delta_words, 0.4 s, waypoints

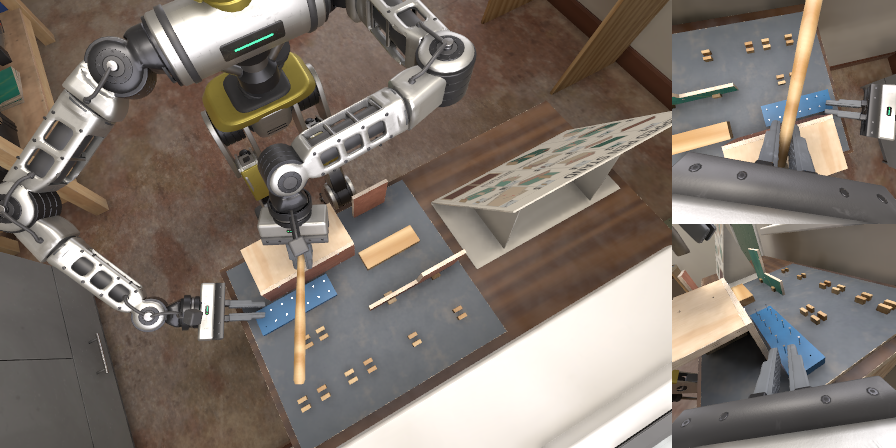R -212 755 83, 91 42 7, 8 0 -100, 12. L -100 625 157, 2 91 -42, -100 1 -2, 12. Base. Camera 806, -6 94 34, 100 6 0

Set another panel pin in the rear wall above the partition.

R right 17 down 7 away 2 tipaway 0 L up 1 close 12 B500500500
